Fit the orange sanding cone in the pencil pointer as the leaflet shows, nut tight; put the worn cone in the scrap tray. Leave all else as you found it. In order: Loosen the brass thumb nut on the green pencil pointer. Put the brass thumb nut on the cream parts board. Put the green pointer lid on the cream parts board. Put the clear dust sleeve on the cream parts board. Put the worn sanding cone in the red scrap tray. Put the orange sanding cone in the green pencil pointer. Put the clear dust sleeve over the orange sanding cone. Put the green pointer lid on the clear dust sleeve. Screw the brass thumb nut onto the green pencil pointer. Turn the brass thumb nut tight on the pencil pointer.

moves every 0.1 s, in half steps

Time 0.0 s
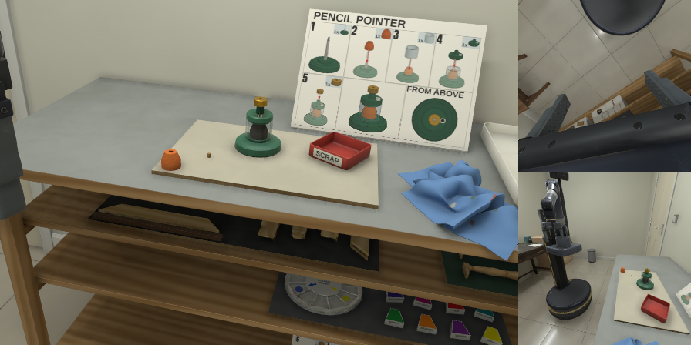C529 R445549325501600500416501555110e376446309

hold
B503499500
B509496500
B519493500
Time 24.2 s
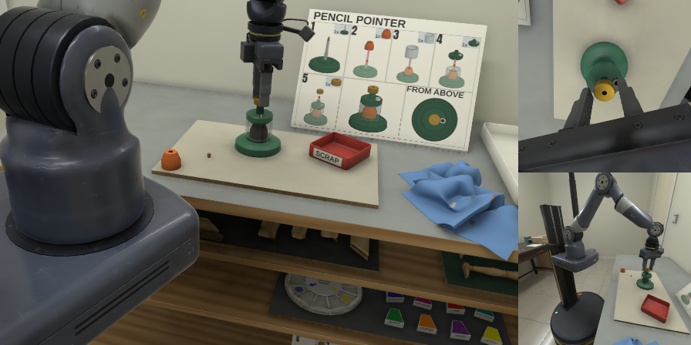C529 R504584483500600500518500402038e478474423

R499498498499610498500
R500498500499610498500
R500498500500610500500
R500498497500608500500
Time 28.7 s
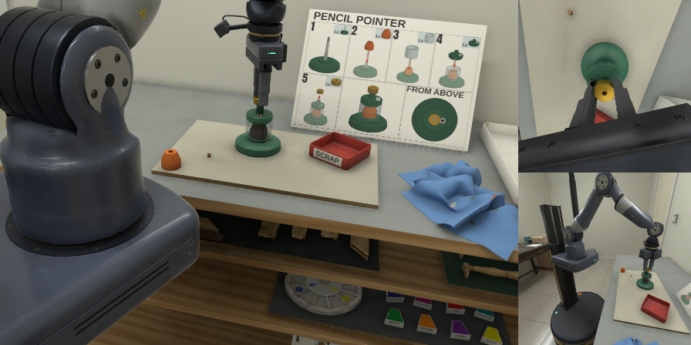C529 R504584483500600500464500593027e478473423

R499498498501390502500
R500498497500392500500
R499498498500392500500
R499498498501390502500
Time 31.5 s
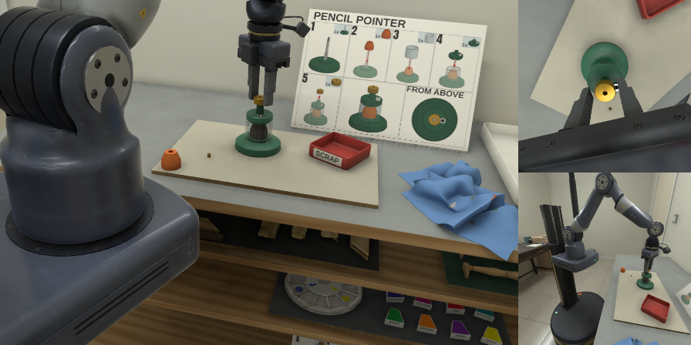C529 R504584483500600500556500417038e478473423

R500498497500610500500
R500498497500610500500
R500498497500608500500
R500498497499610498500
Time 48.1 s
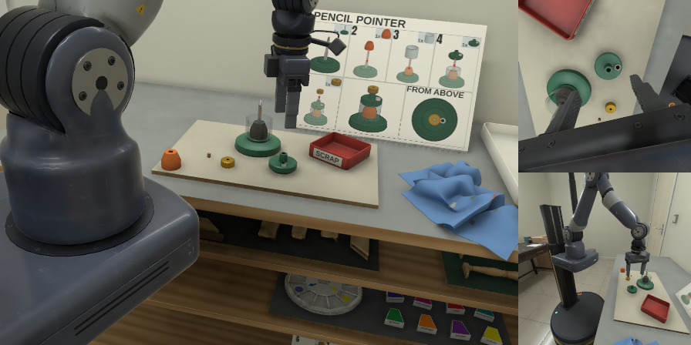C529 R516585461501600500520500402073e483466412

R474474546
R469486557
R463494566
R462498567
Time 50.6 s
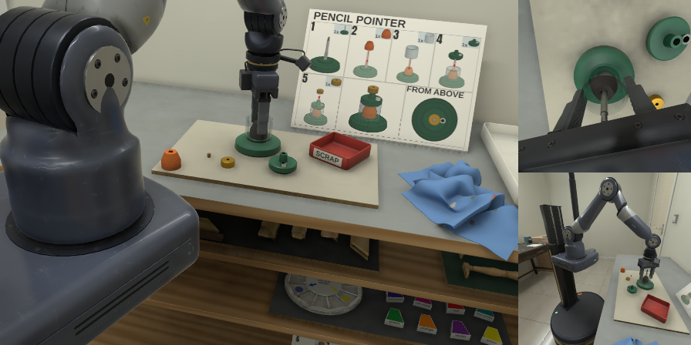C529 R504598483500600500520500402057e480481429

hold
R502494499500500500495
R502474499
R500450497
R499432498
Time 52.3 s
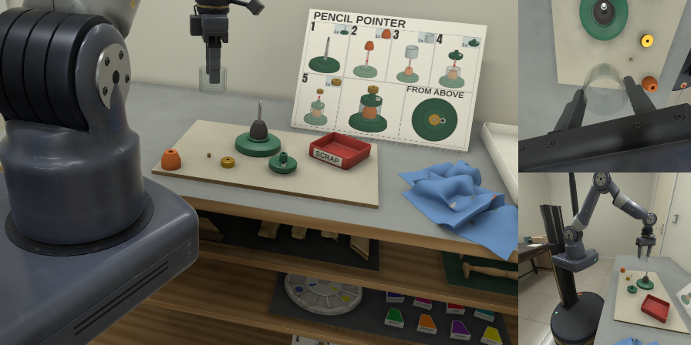C529 R479573485500600500520500402057e464467420

R492580499
R498590497
R499594496
R500572497
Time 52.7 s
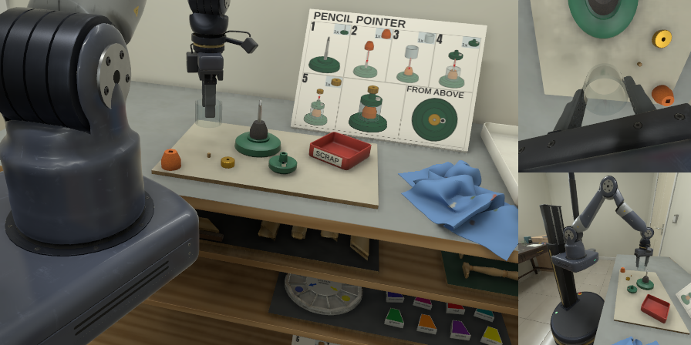C529 R477594485500600500520500402057e465475429

R500546497
R500520497
R500506497
hold
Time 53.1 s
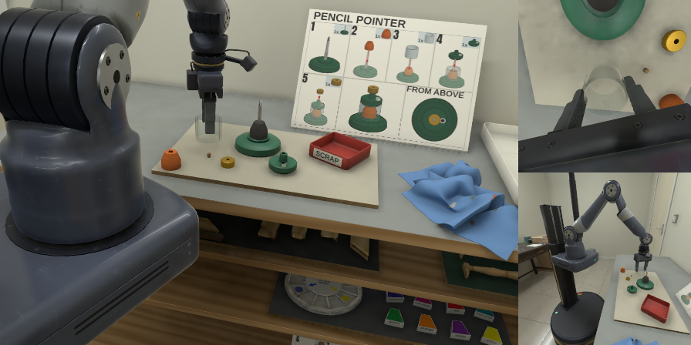C529 R477601485500600500520500402057e465479432

hold
R502508499
R502518499
R500514497
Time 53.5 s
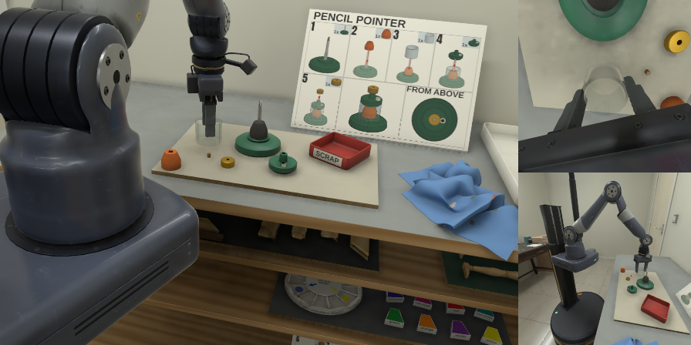C529 R477603485500600500520500402057e466480433

R500504497500500500516
hold
hold
hold
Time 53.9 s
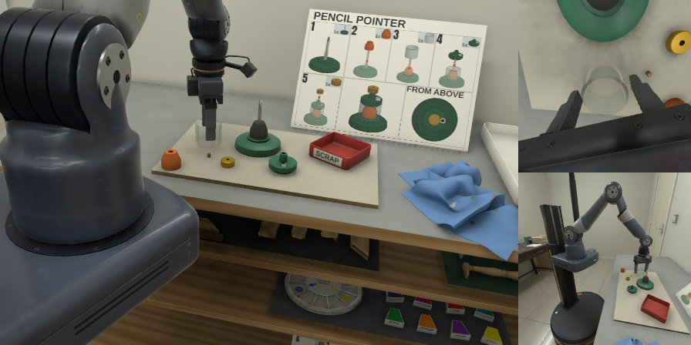C529 R477604485500600500520500402071e466481434

R500494497
R500468497
R502440499
R503422500
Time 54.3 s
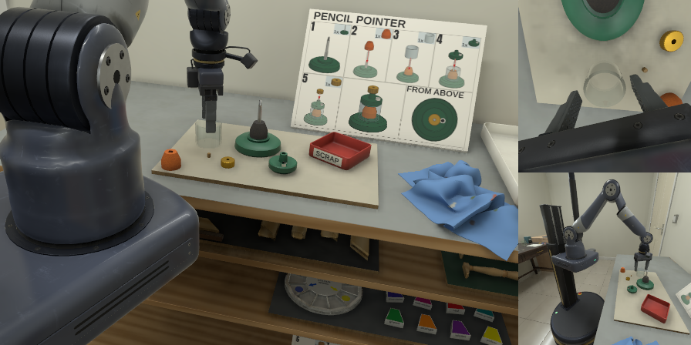C529 R477598485500600500520500402073e465477431

R507420500501502502496
R520430498
R535444494500500500494
R550462494
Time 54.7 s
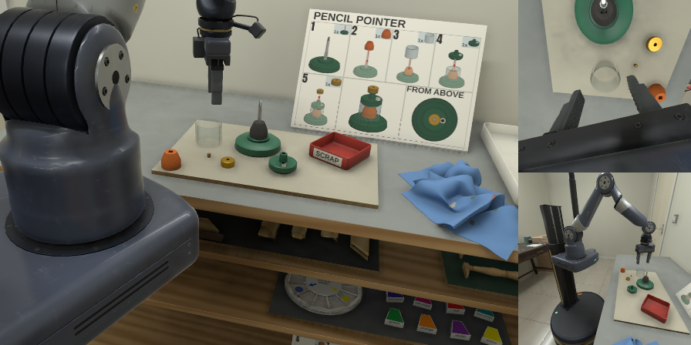C529 R481583485500600500519500402063e466470423

R563478492500500500493
R579490493
R589496490500500500496
R575500491
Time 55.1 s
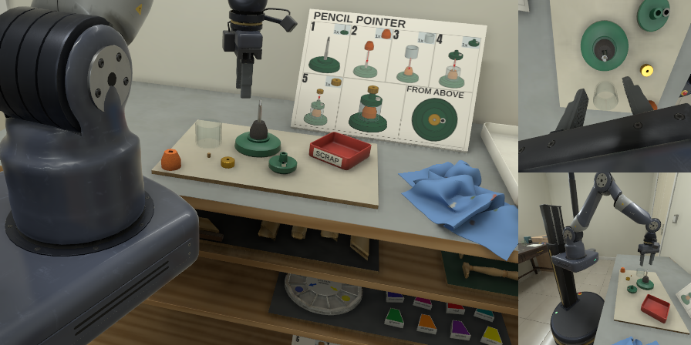C529 R497580484500600500519500402052e474470422

R551500493
R525498497
hold
R500498497
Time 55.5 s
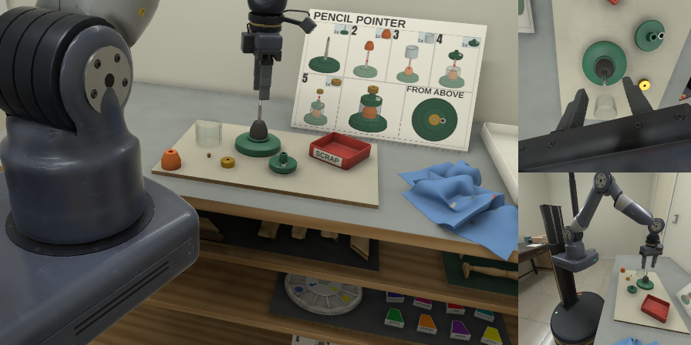C529 R504580483500600500519500402052e477472422

hold
R500504497
R499528498
R499556498
R499574498
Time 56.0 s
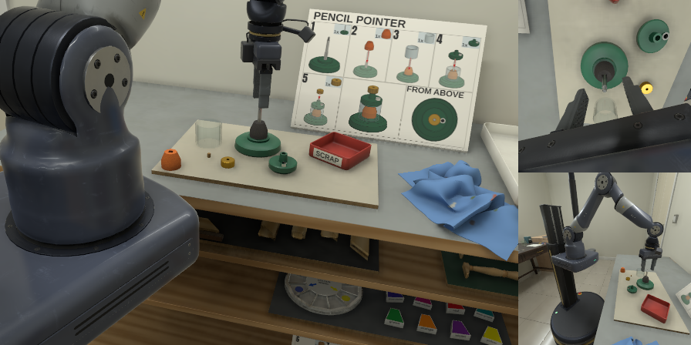C529 R504586483500600500519500402052e478474424

R500578497
R499570496
R499554496
R500528497
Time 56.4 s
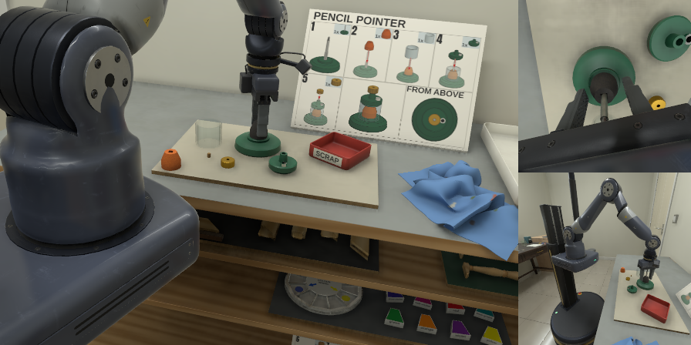C529 R504601483500600500519500402052e481482430

R500510497
hold
hold
R500498500500500500460
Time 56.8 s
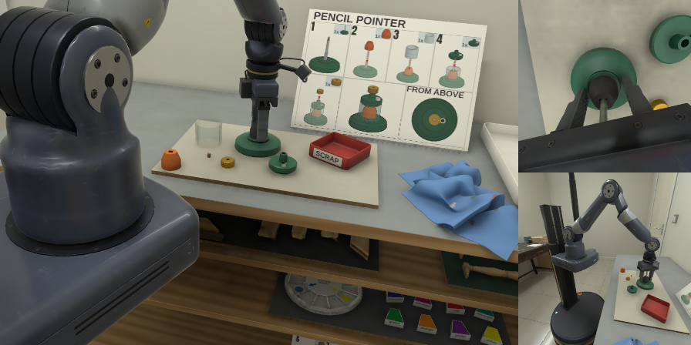C529 R504603483500600500519500402052e481483431

R500498500500500500460
R499498498500500500460
R499498496500500500460
R500498497
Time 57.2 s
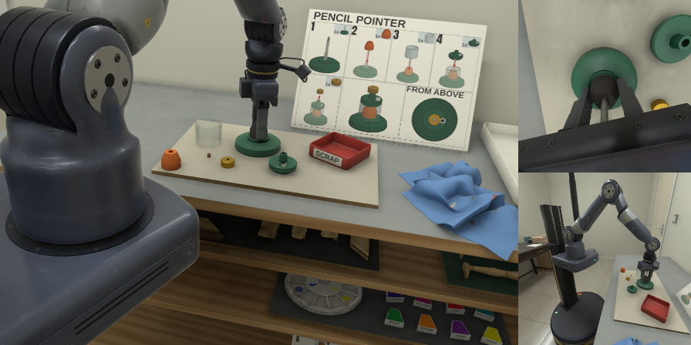C529 R504603483500600500519500402038e481483431

hold
R500496497
R500476497
R499452498
R499432498
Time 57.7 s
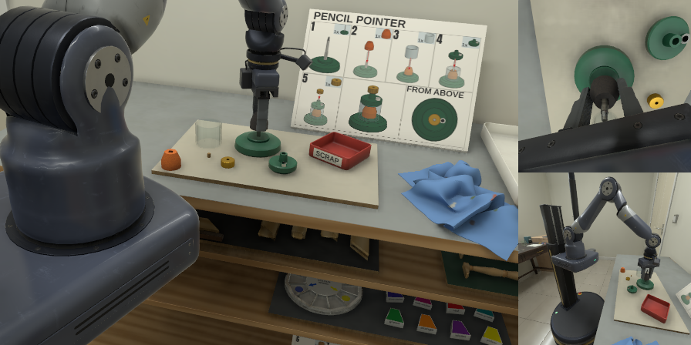C529 R504596483500600500519500402038e480480429

R502424499
R502422499
R502426499
R513436498
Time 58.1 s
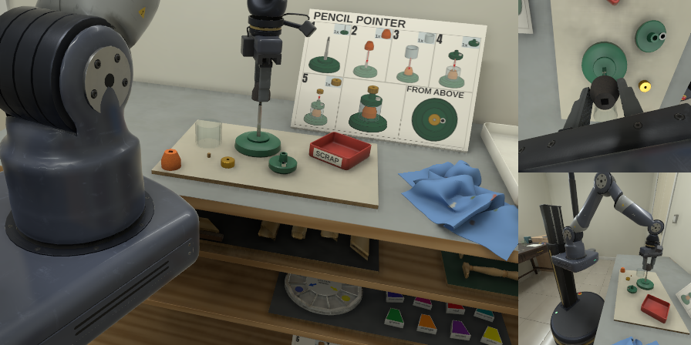C529 R505580483500600500519500402038e477472422

R533450494
R562470490
R587490487
R600500485
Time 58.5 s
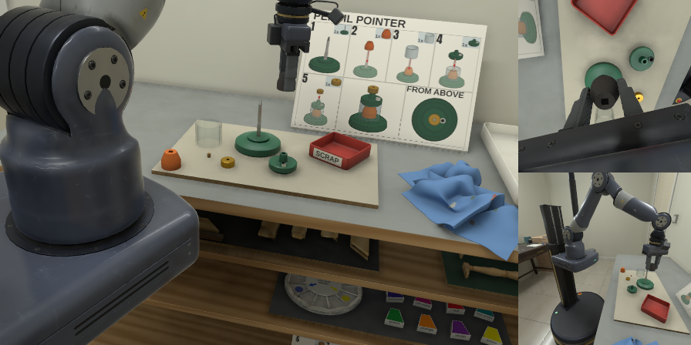C529 R520575481499600500519500402038e483472419

R600500485
R600500485
R594502487
R579510487
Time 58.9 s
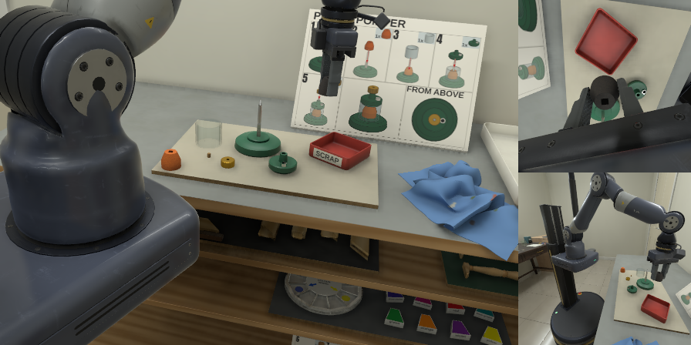C529 R541575478499600500519500402038e494478419

R561522488
R541538492
R525554494
R509572496
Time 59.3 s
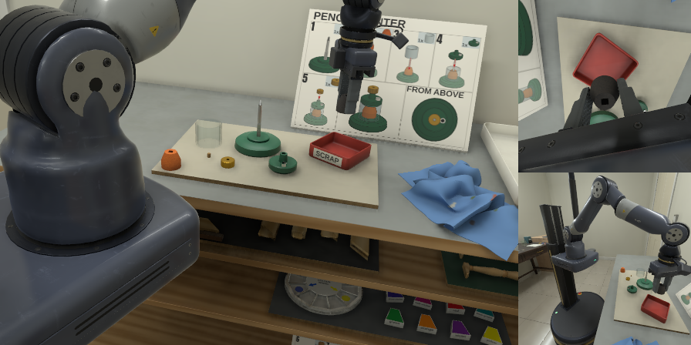C529 R549585477500600500519500402038e500486421

R502580496
R499566498
R499546498
R499520498
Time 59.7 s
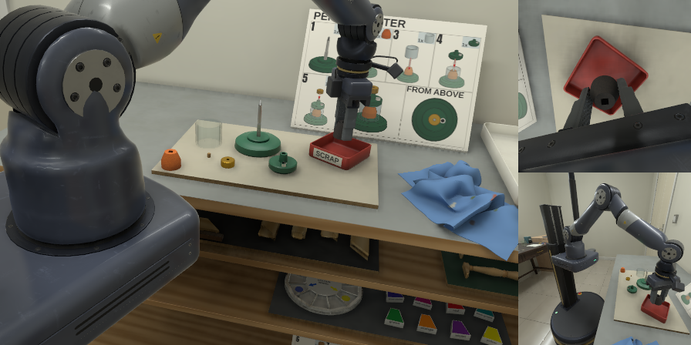C529 R549598477500600500519500402038e503493424

hold
hold
R496520498
R493542497
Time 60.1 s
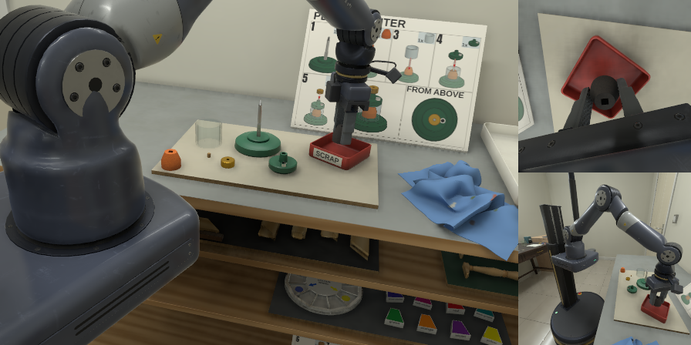C529 R548602477500600500519500402038e504494425

R496548498
R499536498
R499520498
R499506498502500499513
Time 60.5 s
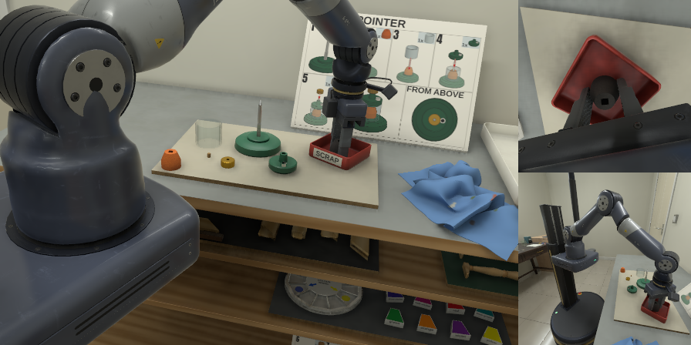C529 R548608477500600500519500402038e505499427

R499500498
hold
hold
R499494498
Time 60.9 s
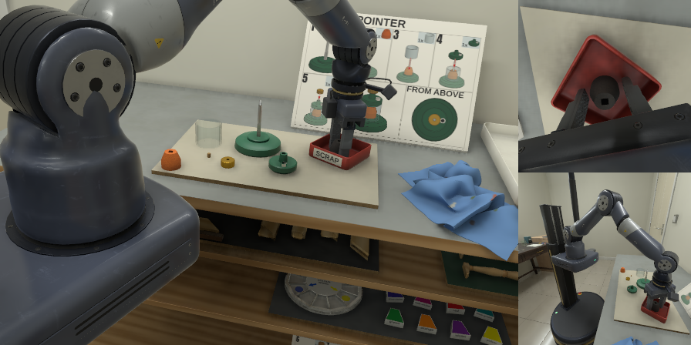C529 R548609477500600500519500402051e505499427

R499472498
R500444500
R502418499
R499408498
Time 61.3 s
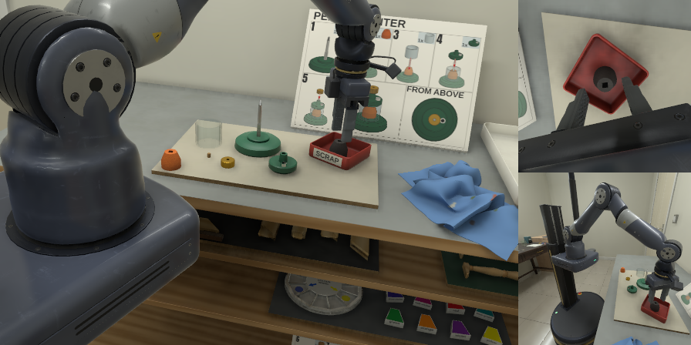C529 R548595477500600500519500402051e503492424

R485418496
R467438492
R442464485
R423486479
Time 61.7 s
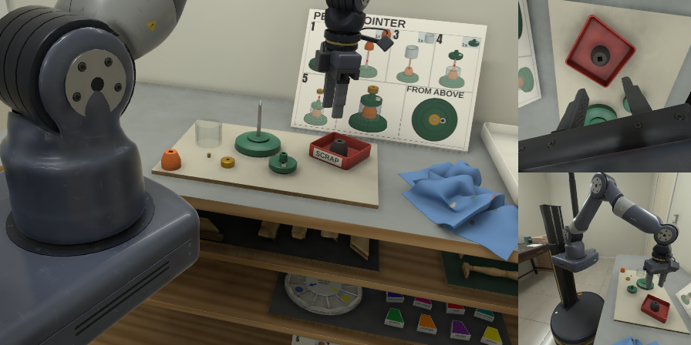C529 R539584475500600500519500402051e497481420

R408496475
R401496472
R399498472
R400498471498500501503
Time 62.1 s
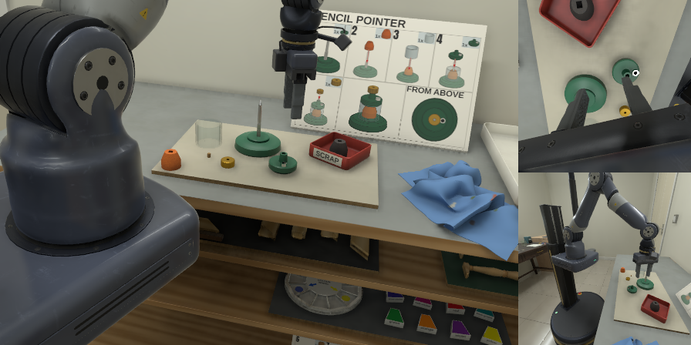C529 R517584469501600500519500402051e485471416

R401498472
R403496474
R403496474
R401498472
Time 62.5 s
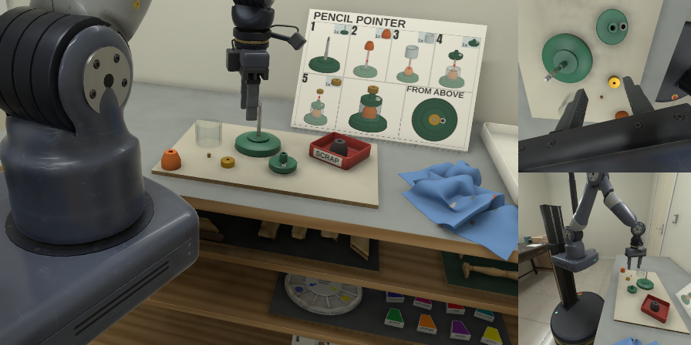C529 R496584464500600500519500402054e474464413

R401498472
R401498472
R401498472
R403500474
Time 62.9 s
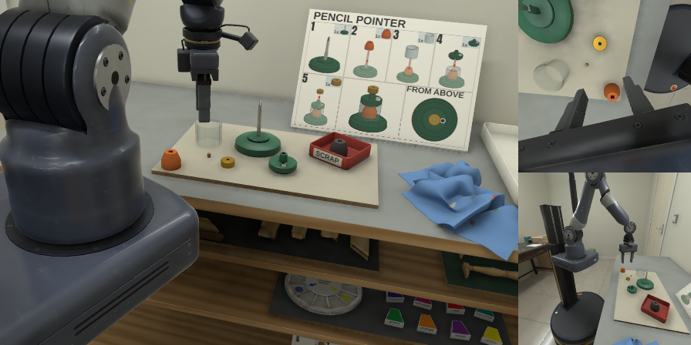C529 R474584458500600500519500402054e463459409

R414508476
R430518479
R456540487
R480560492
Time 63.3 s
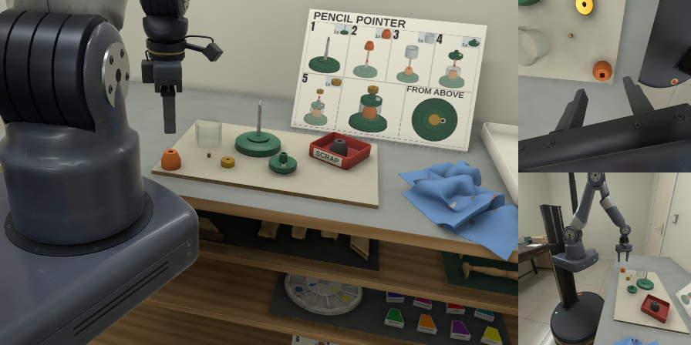C529 R461591455500600500519500402054e456459411

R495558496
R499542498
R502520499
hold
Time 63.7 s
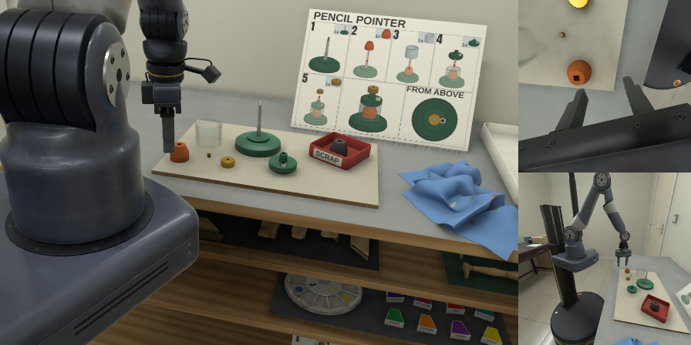C529 R461599455500600500519500402054e457465419

hold
hold
hold
R506500515
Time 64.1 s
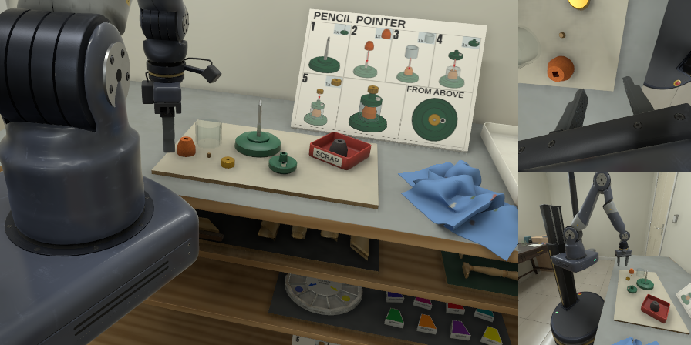C529 R461598454500600500519500402054e457465418

R512500533
R517500547
R517500552
R515500541
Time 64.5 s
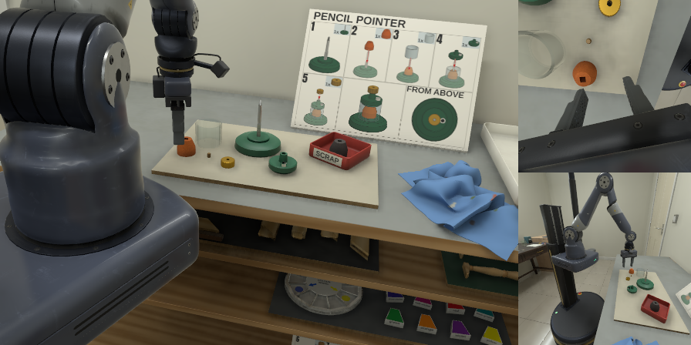C529 R464599464500600500519500402054e459468422

R510500527
R505498514
hold
hold
hold
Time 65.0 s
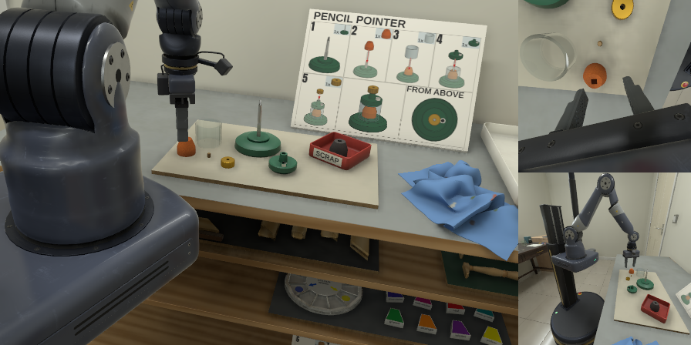C529 R465599468500600500519500402054e459469424

R504510509
R507524520
R507534517
R504538509
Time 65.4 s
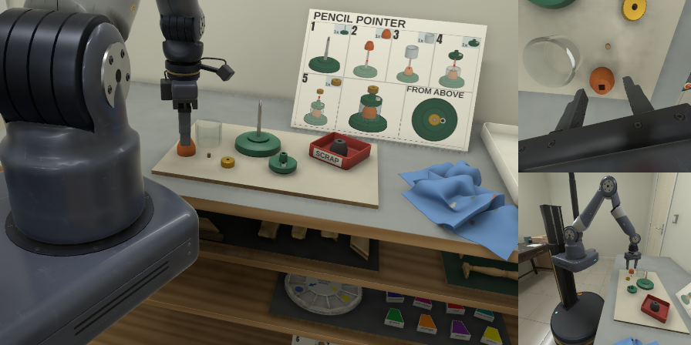C529 R466602471500600500519500402054e460473428

R503536500
R502528499
R500516497
R500508497
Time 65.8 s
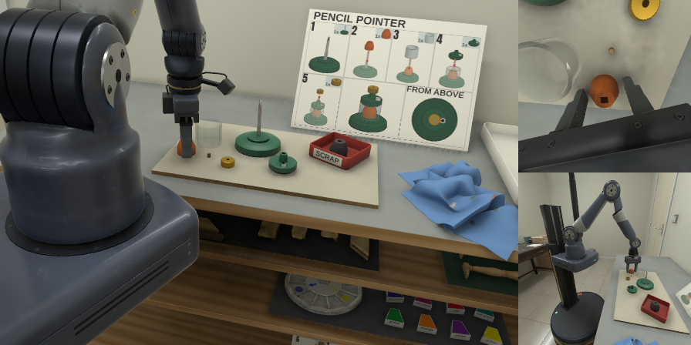C529 R466609472500600500519500402054e461478432

hold
hold
R500498500502500499460
R500498500502500499460
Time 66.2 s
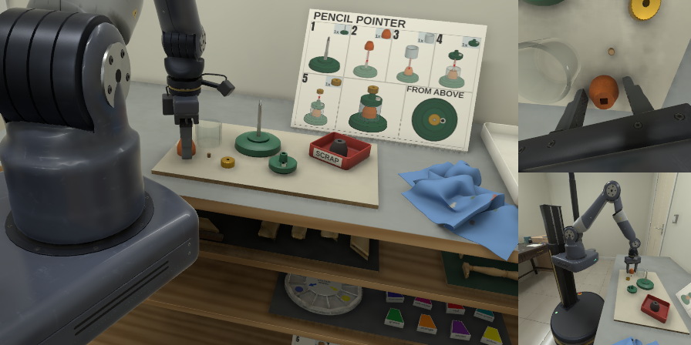C529 R466610472500600500519500402049e461478432

R500498497500500500460
R500498497500500500460
hold
hold
R502496499
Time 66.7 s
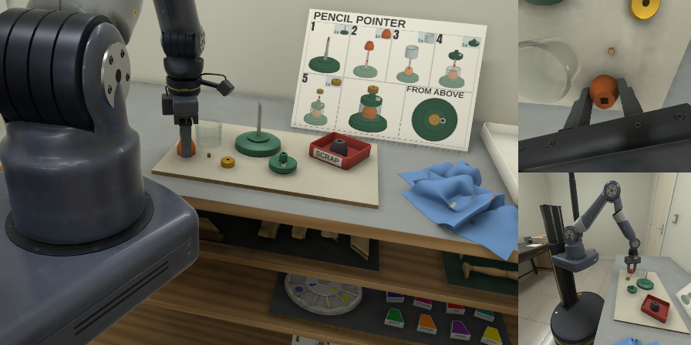C529 R466610472500600500519500402038e460478432

R502488499
R500476497
R500466497
R499456498
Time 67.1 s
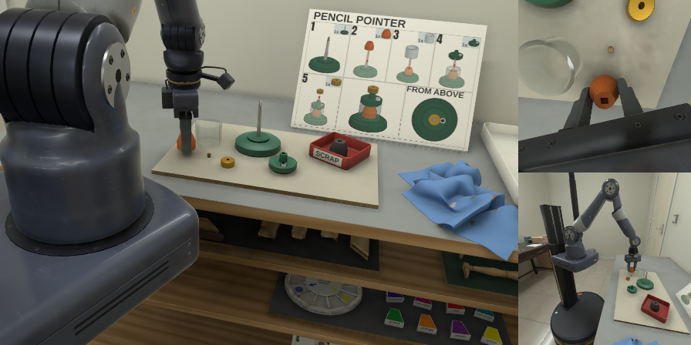C529 R466606472500600500519500402038e460475430

R500436500
R502416499500498500500
R503410498
R506418501498496501500
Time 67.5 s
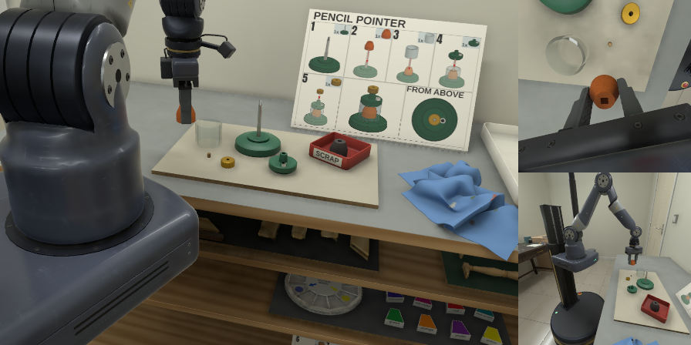C529 R466591472501600501520500402038e459466419

R515430504
R527444507500498500500
R541464510500498500500
R553474516
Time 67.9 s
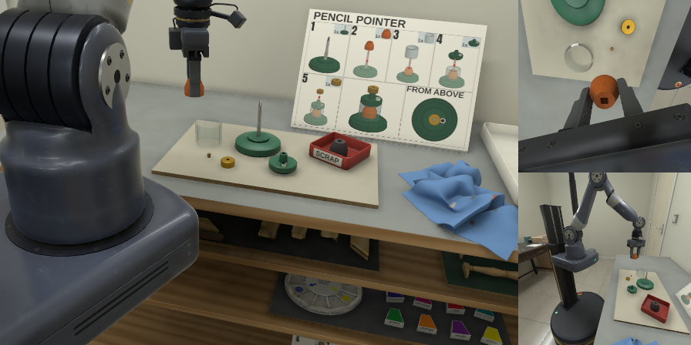C529 R472577473500600500522500403038e461461413

R570488519500498500500
R582496522500496500500
R592500525
R595502526500498500500
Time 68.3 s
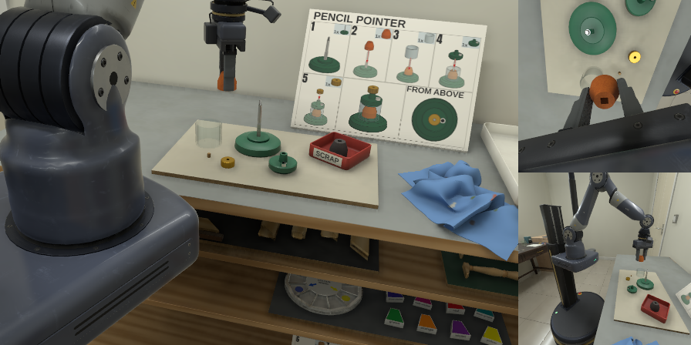C529 R489575478500600500524500403038e469465416

R585508523502496499500
R567514518
R540522511502498499500
R517526503
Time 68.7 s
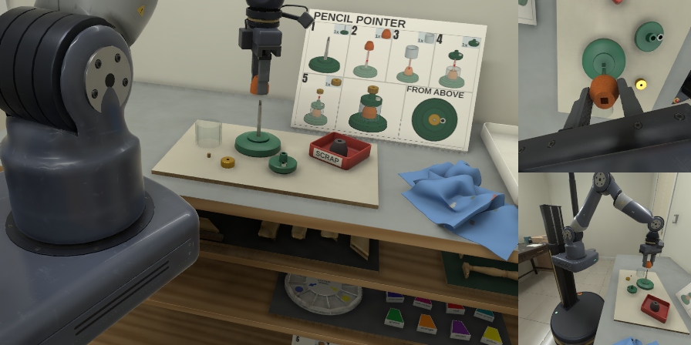C529 R504579483500600500526500404038e477471421

R504516499
hold
hold
hold
R498500497
